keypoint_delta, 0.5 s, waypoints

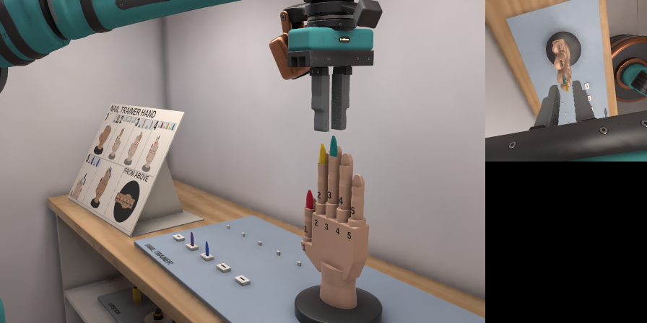R 117 75 650, 0 100 0, -85 0 -53, 20. Camera 363, 0 19 98, 100 2 0

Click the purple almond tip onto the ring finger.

R431522578
